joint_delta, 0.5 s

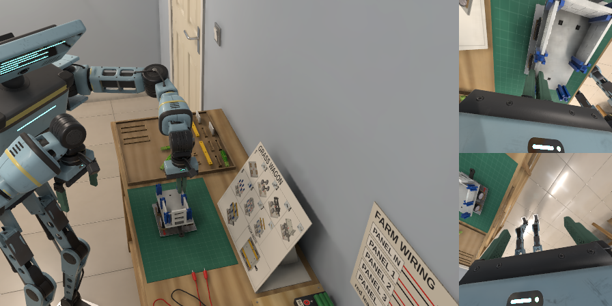R joints 113 38 -67 100 -80 115 -115, 458 -195 330, 0 0 -100, 0 -100 0, 110. L joints 113 30 -107 80 97 -76 1, 559 186 100, 0 0 -100, -74 -67 0, 5. Torso joints 473. Base. Camera 1216 -944 1220, -32 74 -59, 91 42 5

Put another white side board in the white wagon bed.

L501500501500500499500511
